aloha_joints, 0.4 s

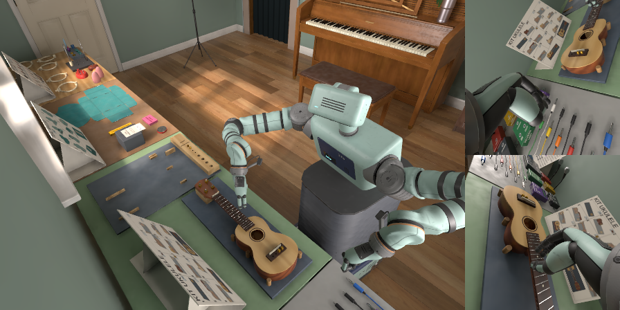R joints 84 55 -43 110 102 -88 41, 560 -66 121, 1 0 -100, 59 81 1, 18, tips 13 24 105, 20 55 105, 5 55 105. L joints 61 131 -36 124 136 -51 16, 472 354 202, 0 0 -100, -94 35 0, 0, tips 18 -37 68, 15 -41 105, 5 -37 62. Torso joints 90. Base. Camera 920 565 1003, -35 -66 -66, -85 52 -7
[1.068, 2.290, -0.624, 2.161, 2.368, -0.883, 0.287, 0.00, 0.018, -0.037, 0.068, 0.015, -0.041, 0.105, 0.005, -0.037, 0.062, 1.473, 0.954, -0.742, 1.926, 1.776, -1.538, 0.722, 0.22, 0.013, 0.024, 0.105, 0.020, 0.055, 0.105, 0.005, 0.055, 0.105, 0.090, 0.000, 0.000, 0.000]

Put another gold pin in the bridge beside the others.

[1.065, 2.288, -0.622, 2.160, 2.364, -0.884, 0.289, 0.00, 0.019, -0.037, 0.068, 0.014, -0.041, 0.105, 0.005, -0.037, 0.062, 1.299, 1.221, -0.607, 1.989, 1.876, -1.462, 0.579, 0.22, 0.013, 0.024, 0.105, 0.020, 0.055, 0.105, 0.005, 0.055, 0.105, 0.090, 0.000, 0.000, -0.001]
